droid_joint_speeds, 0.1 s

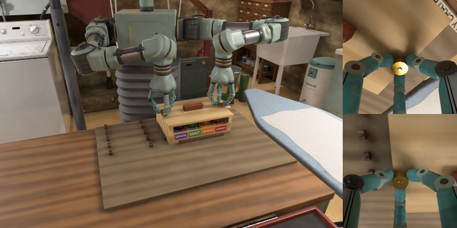R joints 83 -2 -79 89 -142 126 147, 438 101 109, 0 0 -100, 20 98 0, 22, tips 0 -20 147, 17 11 146, -16 10 146. L joints 102 70 -102 132 -121 105 -153, 354 323 110, 0 0 -100, -100 2 0, 23, tips 0 19 147, 17 -10 146, -17 -11 147. Torso joints 395. Base. Camera 1282 168 549, -88 -4 -47, -4 100 -1

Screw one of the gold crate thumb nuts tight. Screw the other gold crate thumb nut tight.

[0.21, 0.03, -0.27, -0.01, 0.45, -0.42, -1.68, 0.81, 0.000, 0.000, 0.000, 0.000, 0.000, 0.000, 0.000, 0.000, 0.000, -0.22, 0.02, 0.25, -0.02, -0.07, 0.12, 1.91, 0.79, 0.000, 0.009, 0.001, 0.000, 0.000, 0.000, 0.000, 0.000, 0.000, 0.000, 0.000, 0.000, 0.00]
